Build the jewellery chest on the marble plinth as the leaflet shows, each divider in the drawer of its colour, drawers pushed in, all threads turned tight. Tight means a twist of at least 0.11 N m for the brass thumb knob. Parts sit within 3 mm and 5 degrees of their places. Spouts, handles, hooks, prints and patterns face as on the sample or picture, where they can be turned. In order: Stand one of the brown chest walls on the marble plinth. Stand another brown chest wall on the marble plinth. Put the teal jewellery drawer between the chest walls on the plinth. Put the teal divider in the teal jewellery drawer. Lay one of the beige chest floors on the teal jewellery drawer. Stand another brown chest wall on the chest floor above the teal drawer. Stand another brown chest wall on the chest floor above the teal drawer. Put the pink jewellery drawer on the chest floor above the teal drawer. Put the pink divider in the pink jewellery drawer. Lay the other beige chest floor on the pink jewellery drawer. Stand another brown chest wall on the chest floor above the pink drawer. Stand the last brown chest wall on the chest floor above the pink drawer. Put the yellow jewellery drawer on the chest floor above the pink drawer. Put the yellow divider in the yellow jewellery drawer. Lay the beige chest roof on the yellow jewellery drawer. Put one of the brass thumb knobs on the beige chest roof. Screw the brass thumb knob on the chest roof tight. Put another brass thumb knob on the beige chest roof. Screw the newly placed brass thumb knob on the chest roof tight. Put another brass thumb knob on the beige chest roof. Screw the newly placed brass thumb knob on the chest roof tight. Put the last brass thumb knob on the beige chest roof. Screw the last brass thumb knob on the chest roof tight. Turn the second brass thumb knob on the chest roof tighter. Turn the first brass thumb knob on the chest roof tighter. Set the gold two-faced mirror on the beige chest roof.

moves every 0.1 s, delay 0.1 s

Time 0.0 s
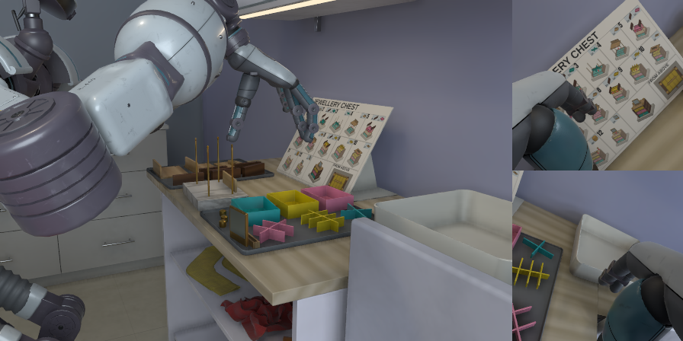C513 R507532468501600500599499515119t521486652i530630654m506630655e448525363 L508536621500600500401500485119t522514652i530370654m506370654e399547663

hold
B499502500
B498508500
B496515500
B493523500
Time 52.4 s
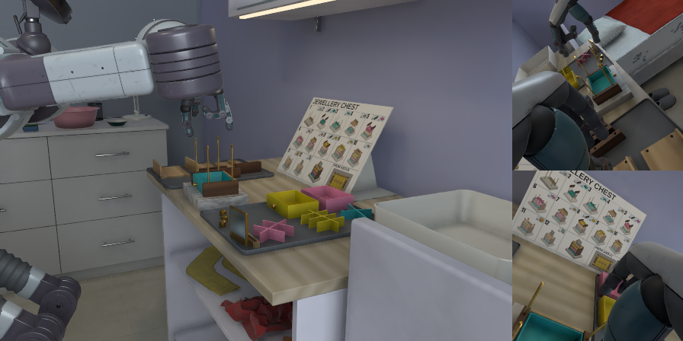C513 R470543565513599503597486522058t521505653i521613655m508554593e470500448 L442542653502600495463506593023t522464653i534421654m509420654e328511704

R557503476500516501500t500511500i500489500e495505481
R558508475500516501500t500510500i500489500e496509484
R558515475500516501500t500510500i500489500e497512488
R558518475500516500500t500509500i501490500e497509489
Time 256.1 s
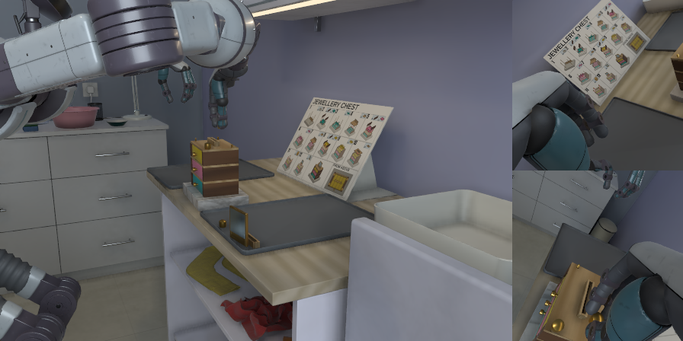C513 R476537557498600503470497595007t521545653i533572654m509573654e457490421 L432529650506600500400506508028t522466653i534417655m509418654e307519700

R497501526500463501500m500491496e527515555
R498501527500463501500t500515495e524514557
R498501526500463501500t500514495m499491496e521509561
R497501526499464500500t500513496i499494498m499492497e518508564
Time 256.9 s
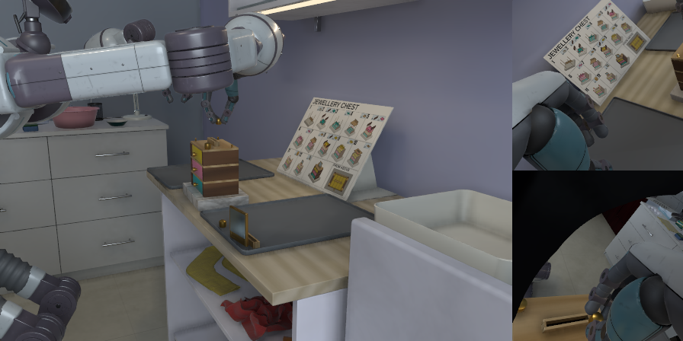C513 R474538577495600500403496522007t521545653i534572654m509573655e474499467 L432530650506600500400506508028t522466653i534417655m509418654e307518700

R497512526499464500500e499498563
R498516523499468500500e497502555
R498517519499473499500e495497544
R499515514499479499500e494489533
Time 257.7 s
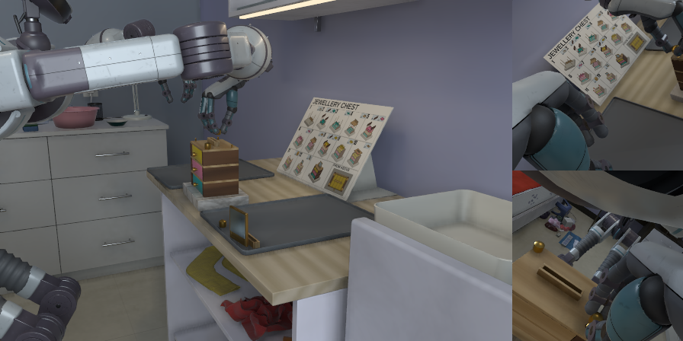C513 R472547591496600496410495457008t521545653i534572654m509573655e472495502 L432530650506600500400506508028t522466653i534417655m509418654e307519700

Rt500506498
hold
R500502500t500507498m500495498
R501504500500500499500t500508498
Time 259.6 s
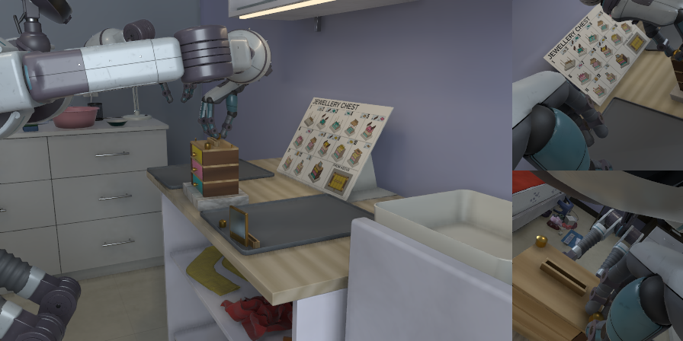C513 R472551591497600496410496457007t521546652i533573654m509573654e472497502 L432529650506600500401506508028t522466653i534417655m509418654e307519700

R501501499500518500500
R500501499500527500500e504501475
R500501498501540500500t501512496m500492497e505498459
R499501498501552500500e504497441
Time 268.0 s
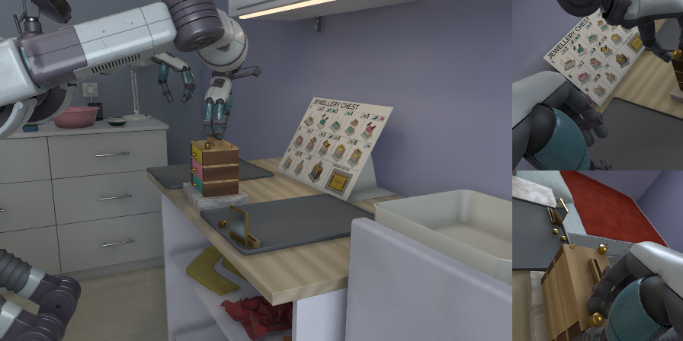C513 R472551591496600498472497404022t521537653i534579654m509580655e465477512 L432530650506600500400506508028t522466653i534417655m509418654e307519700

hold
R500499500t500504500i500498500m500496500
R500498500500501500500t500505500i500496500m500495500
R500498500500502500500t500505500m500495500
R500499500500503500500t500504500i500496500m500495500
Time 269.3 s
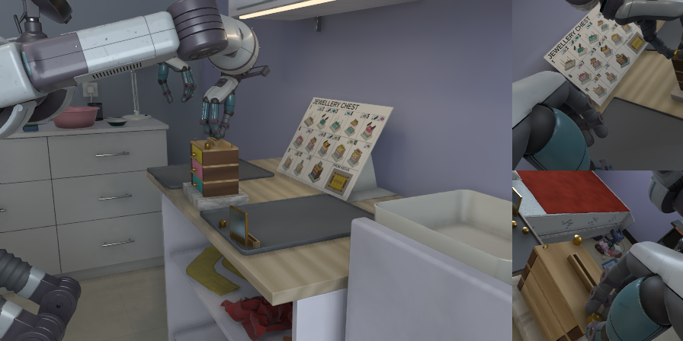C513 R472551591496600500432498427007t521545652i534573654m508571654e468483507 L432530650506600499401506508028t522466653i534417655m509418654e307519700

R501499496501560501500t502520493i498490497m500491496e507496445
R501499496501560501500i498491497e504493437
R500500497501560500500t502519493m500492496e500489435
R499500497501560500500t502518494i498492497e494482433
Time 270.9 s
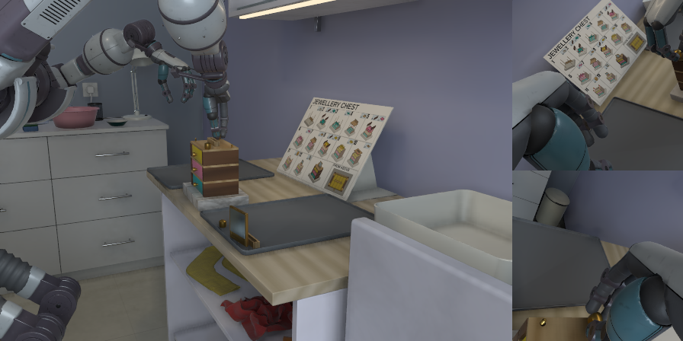C513 R471550589505600503517496598007t521546652i533574654m508571654e447438466 L432530650506600499400506508028t522466653i534417655m509418654e307519700

R499499500500518499500t500511497i499494498m500495498e499499500
R499499500500518500500i499493498e501501501
R499500500500519500500t501515495i499491497m500493497e506508499
R499500501500527500500t502517494m500492496e515520497
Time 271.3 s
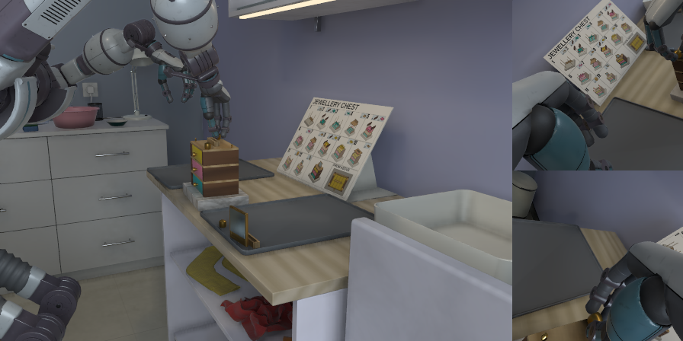C513 R471550589506600502539496592007t521545653i533574654m509572654e447437466 L432530650506600499400506508028t522466653i534417655m509418654e307519700

R499500501500536499500t502516494e516519506
R500499501500543499500t502515495i498493498m500493497
R499499502499550499500e494487550
R499499503499555500500e486481565
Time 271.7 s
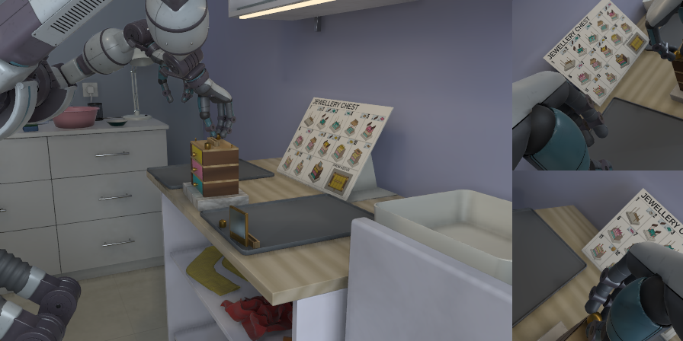C513 R471550589506600500576496565006t521546652i534573654m509571654e452443470 L433529649506600500400506508028t522466653i534417655m509418654e307519700

R500499503499556499500t501514495i498492497m499494497
R501500502499554499500t501513495e506514554
R501500502499553500500t501513496i499493498e516530546
R502500501499554501500t502515495i499493497
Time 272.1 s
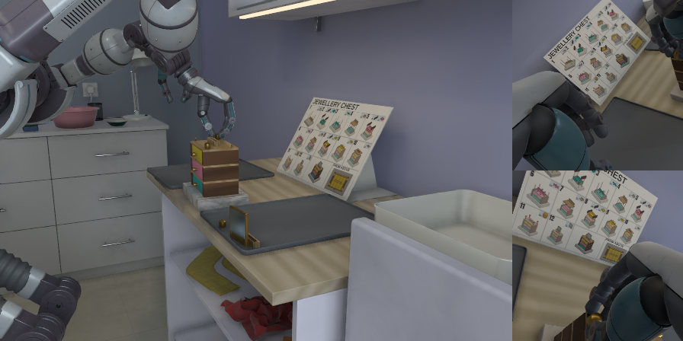C513 R470550590504600497600496494007t521545652i534573654m509571654e450441493 L432529650506600500401506508028t522466653i534417655m509418654e308519700

R501499502498553500500t502517494e513533541
R501499502498551500500e524552529
R502500501499548501500i498493498e531566517
R503501500499541501500t503517494i498490497m500492497e525559511
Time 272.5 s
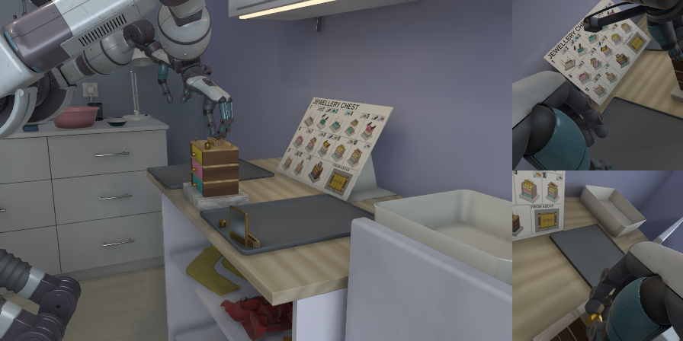C513 R470550591501600496570496428006t520546652i534573654m508571654e457456507 L432530650506600500400506508028t522466653i534417655m509418654e307519700

R502500500499532501500t504518494m500491497
R501500500499522501500i498492497m500492497
R500500500499514501500t505518494
R501500500499507501500t504517495i498493498m500493497
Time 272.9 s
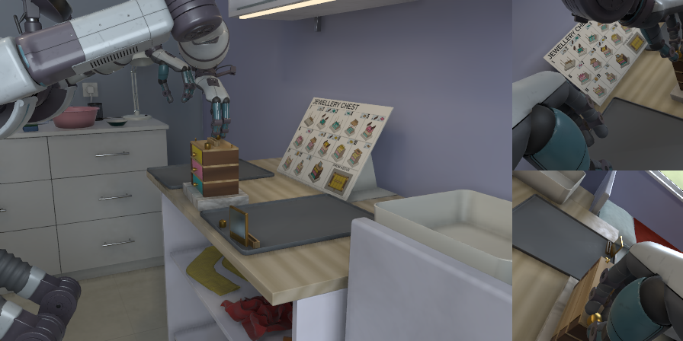C513 R471550591498600496527497404006t520545652i534572654m509571654e464473511 L432530650506600500401506508028t522466653i534417655m509418654e307519700

Rt504516495m500494497
Rt503515495
Rt503514495i499493497
R500501499500499500500t502508498i499496499m500497499
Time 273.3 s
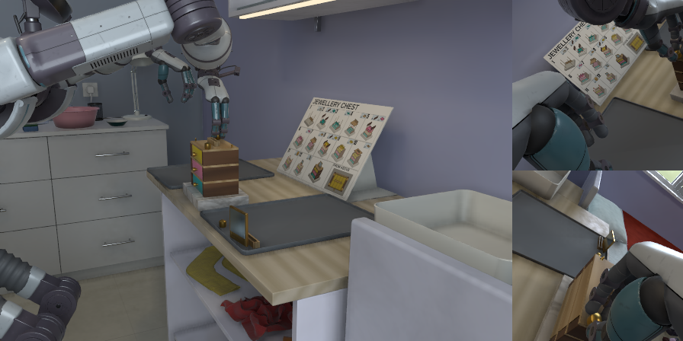C513 R471550591498600495523496403006t520545653i534572654m509571654e464473512 L432530650506600500400506508028t522466653i534417655m509418654e307519700

R500500500500498500500t500501500i500499500m500499500
R500499500500496500500t500499500i500501500m500501500
R500499500501494500500
R500498500501490500500i500501500m500501500
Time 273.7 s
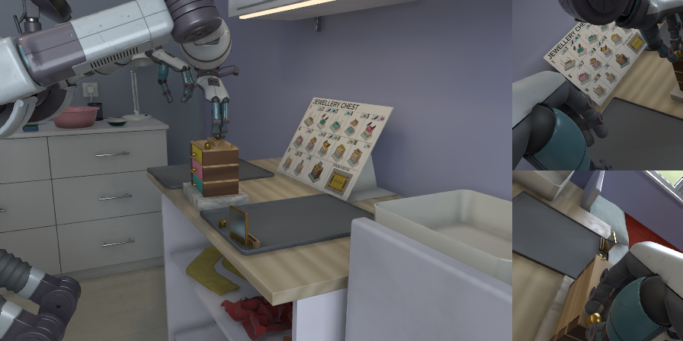C513 R471550591498600495526496403009t520543653i534573654m509572654e464473512 L432530650506600500401506508028t522466653i534417655m509418654e307519700

R500497500500484500500t500499500i499501500m500501500
R499497500500474500500t500496500i499504500m500504500
R498499500500459500500t501494500i500505500m500507500
R498500499500447500500t501496500e502486466
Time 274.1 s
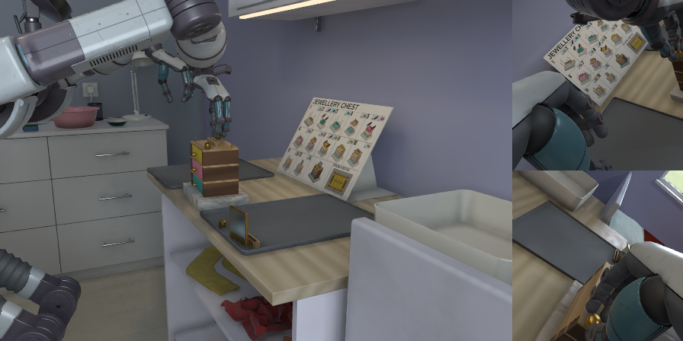C513 R471549591499600495547496412013t520541653i533575654m509574654e464471509 L432530650506600499400506508028t522466653i534417655m509418654e307519700

R498500497500442500500i500501500m500503500
R498500497501442500500e504491447
R499500497501442501500e505498439
R500500497501441501500e504504432
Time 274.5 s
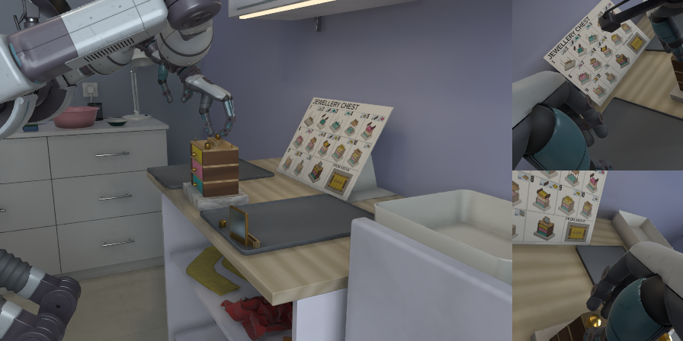C513 R470549591503600495595496470021t521537653i533579654m509579654e465466493 L432530650506600499401506508028t522466653i534417655m509418654e307519700

R500500497501441501500
R500501497502443501500e503521429
R501500497502447501500
R501500498502451501500e497516449
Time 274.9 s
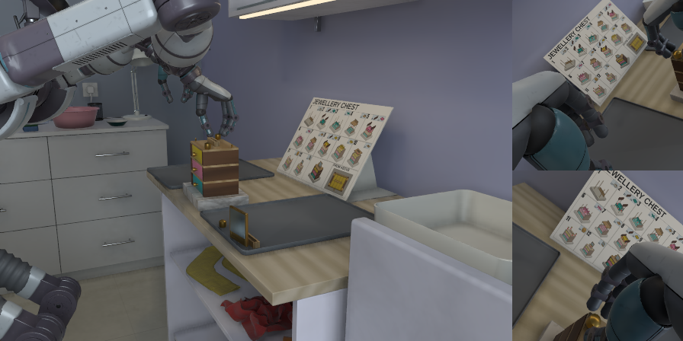C513 R470549590506600497587496550021t521537653i533579654m509579654e467470467 L432529650506600499401506508028t522466653i534417655m509418654e307519700

R501501499502457501500e495508462
R502500499502463501500
R502500499501466502500
R502500499501468502500
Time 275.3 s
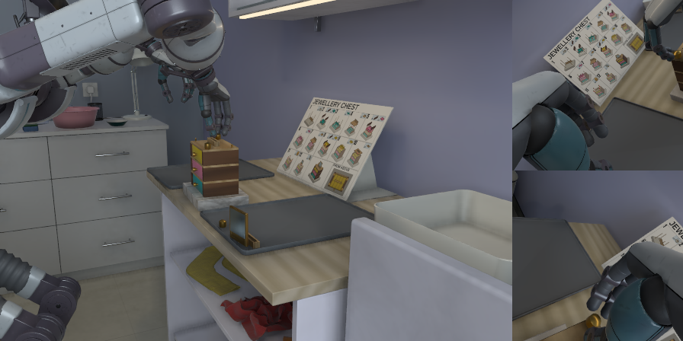C513 R471549590507600502536496593021t521537653i533579654m509579654e465476450 L432530650506600499401506508028t522466653i534417655m509418654e307519700

R503500500501468502500e508535492
R502501500501468501500
R502501500500467501500
R502501500500465501500
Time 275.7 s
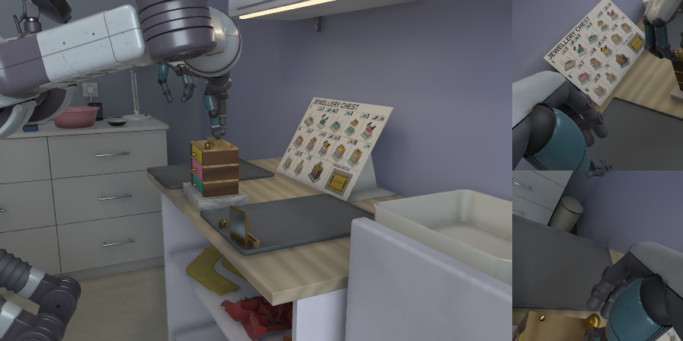C513 R471549589506600504497496600021t521537653i533579654m509579654e468487448 L432529650506600500401506508028t522466653i534417655m509418654e307519700

R502501501500463502500
R502501501499459502500e511534529
R501500502499455501500
R501500502499449501500e510521552
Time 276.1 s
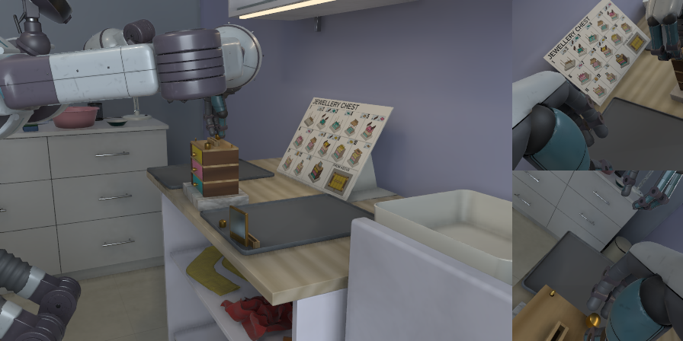C513 R472549589503600506441497581021t521537653i533579654m509579654e473505459 L432530650506600500400506508028t522466653i534417655m509418654e307519700

R501501503499445501500
R501500503498442501500e505507570
R500500503498441500500e501500571
R499500503498441500500e497486568
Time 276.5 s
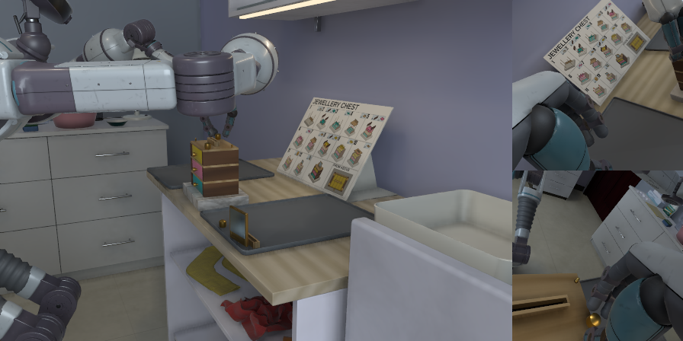C513 R472549590499600507404497526021t521537653i533579654m509579654e475510477 L432530650506600500400506508028t522466653i534417655m509418654e308519700

R498500503498442500500e493475560
R499500503498445499500e490460552
R499500503498449499500e485439544
R499501502498453499500e480432537
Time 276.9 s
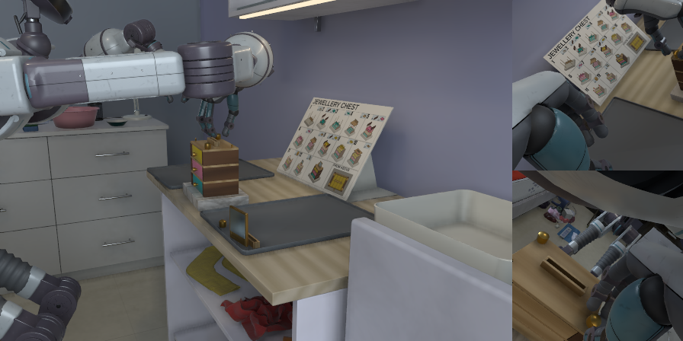C513 R472549591495600504415498448021t521537653i533579654m509579654e473501500 L432530650506600500400506508028t522466653i534417655m509418654e308519700

R499499501498459498500e480442529
R499501500499466498500e485462520
R499502499499476499500e491480511
R500502500499485500500
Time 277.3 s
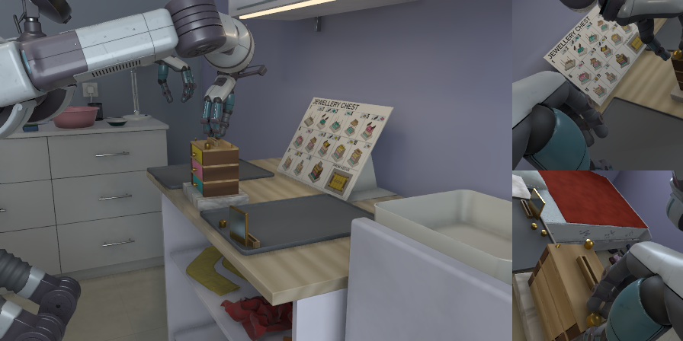C513 R471550591495600499462497407021t521537653i533579654m509579654e466478512 L432529650506600500400506508028t522466653i534417655m509418654e307519700

R500501500500493500500e498496503
hold
R500500500500500499500
hold
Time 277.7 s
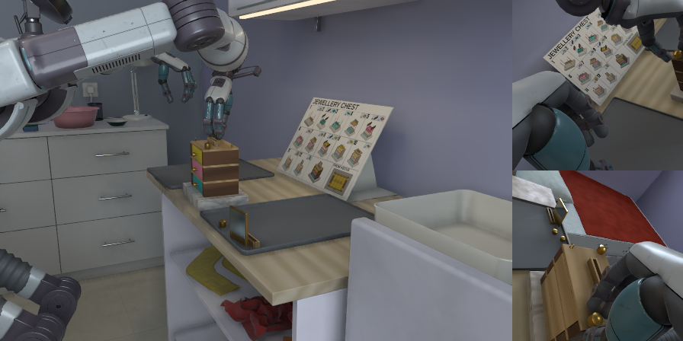C513 R472550591495600498471497404021t521537653i533579654m509579654e465477512 L433530650506600500400506508028t522466653i534417655m509418654e307519700

Rt501502500i500499500m500498500
R500500500500501500500t501504500i500496500m500495500
R500500500500502500500t500504500
R500500500500502500500t500504500i500496500m500495500
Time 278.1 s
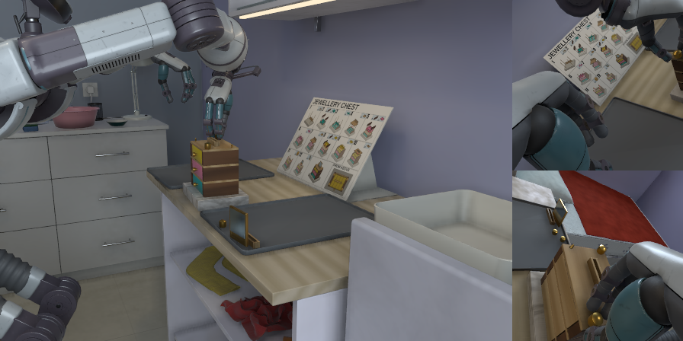C513 R472551591496600498471497404018t521539653i533577654m509577654e465477513 L432530650506600500400506508028t522466653i534417655m509418654e307519700

R500500500500503500500t500503500i500496500m500496500
R500500500500505500500t500503500i500496500m500499500
R501500500500508500500t500504499i500499500m500498499
R501501500500514500500t501512496i499495498m500494497e506514495
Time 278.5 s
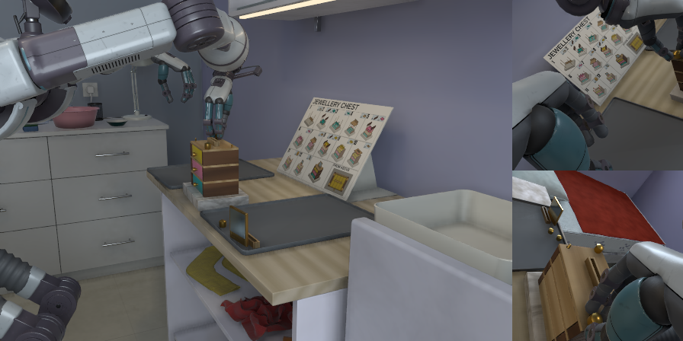C513 R472550591496600498466497406011t521543653i534573655m509573655e465478512 L432530650506600500401506508028t522466653i534417655m509418654e307519700

R501501499500524500500t503519493i498491496m499490495
R501501498500539500500t502517494
R501500498500552500500t502518494i498490497m499490496e509509470
R501500497501558501500t503519493i498489497e510505460
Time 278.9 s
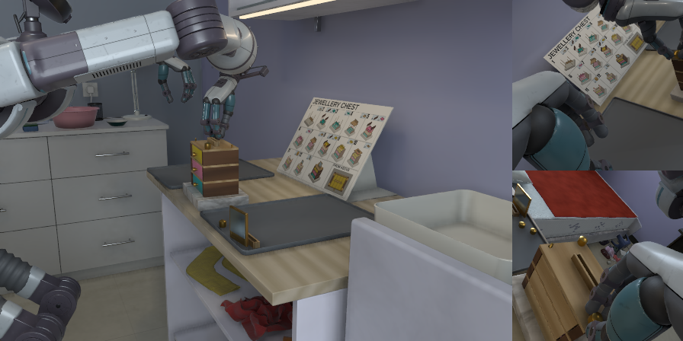C513 R472551591496600500437498422006t521545652i534573654m508571653e468483508 L432530650506600500400506508028t522466653i534417655m509418654e307518700

R501500497501560501500t503520493i498489496m500492497e508499449
R500500497501560501500
R499500497501560500500t502518493i498490496m500493497e502491436
R499500497501559500500t502517494i498491497m500494498e496482435
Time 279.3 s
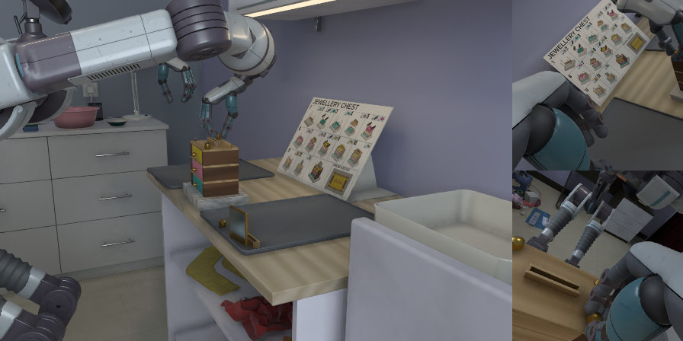C513 R472551590498600503400498504006t521545652i534572654m508570653e471482484 L432530650506600499401506508028t522466653i534417655m509418654e307519700

R499500497502560500500e489472436
R498500498502560500500t502516495m500494498e483465442
R498500498502558500500t502515495e476453455
R498500499502549500500i498491497m500495497e471443476
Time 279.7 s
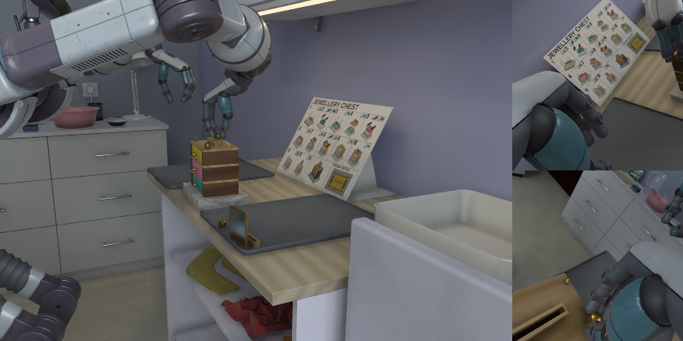C513 R472551590502600504429498570006t521545652i534573654m508570654e467472466 L432530650506600499401506508028t522466653i534417655m509418654e307519700

R498500499502542499500t502514495m500495498e469442492
R498500500501536499500t502513496i498492497m500496498e470447503
R498500500501532499500e469448514
R499500500501526500500e470453520
